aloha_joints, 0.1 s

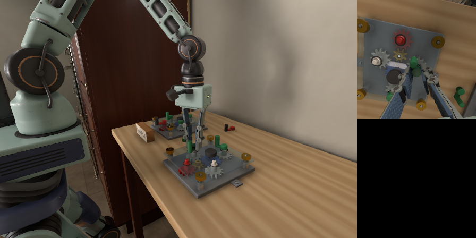R joints -11 31 -42 123 32 38 104, 393 -166 71, -1 -1 -100, -39 92 -1, 21. Torso joints 396. Base. Camera 61 -583 332, 52 79 -32, 82 -56 -4
[-0.195, 0.537, -0.727, 2.138, 0.565, 0.666, 1.821, 0.15, 0.396, 0.000, 0.000, 0.000]

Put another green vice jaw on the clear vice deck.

[-0.188, 0.544, -0.718, 2.140, 0.575, 0.657, 1.814, 0.09, 0.396, 0.000, 0.000, 0.000]
